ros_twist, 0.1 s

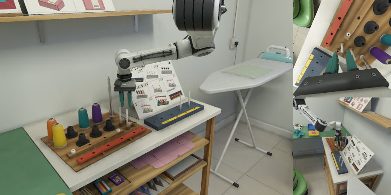R 709 -242 948, 0 0 -100, 93 37 0, 26. Base. Camera 176 641 1396, 40 -84 -38, -91 -42 -2

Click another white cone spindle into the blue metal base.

twist: {linear: {x: 0.000, y: 0.000, z: -0.100}, angular: {x: 0.00, y: 0.00, z: 0.00}}
gripper: {position: 0.026}
cmd_vel: {linear: {x: 0.000, y: 0.000}, angular: {z: 0.00}}
